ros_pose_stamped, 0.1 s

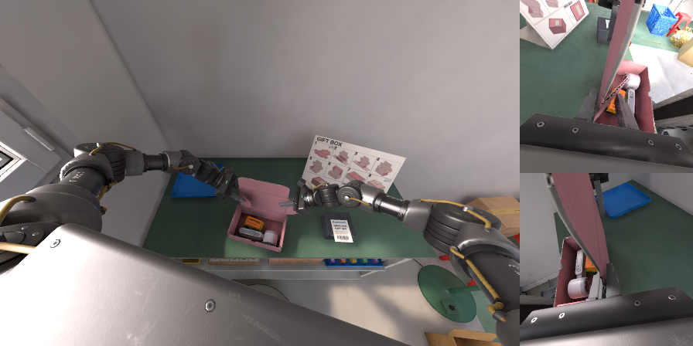R 505 35 959, -3 79 -62, 100 4 0, 3. L 490 208 958, 3 -79 -61, -100 -4 1, 32. Base. Camera 123 22 1625, 60 18 -78, 29 -96 0
right_pose: {position: {x: 0.5052, y: 0.0352, z: 0.9587}, orientation: {x: -0.623, y: -0.648, z: -0.303, w: 0.317}}
right_gripper: {position: 0.0027}
left_pose: {position: {x: 0.4897, y: 0.2078, z: 0.9577}, orientation: {x: 0.650, y: -0.621, z: 0.315, w: 0.306}}
left_gripper: {position: 0.0319}
base: {forward: 0.0000, left: 0.0000, turn_left: 0.000}

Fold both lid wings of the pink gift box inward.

right_pose: {position: {x: 0.5040, y: 0.0354, z: 0.9584}, orientation: {x: -0.620, y: -0.650, z: -0.302, w: 0.319}}
right_gripper: {position: 0.0000}
left_pose: {position: {x: 0.4917, y: 0.2086, z: 0.9574}, orientation: {x: 0.649, y: -0.623, z: 0.317, w: 0.302}}
left_gripper: {position: 0.0000}
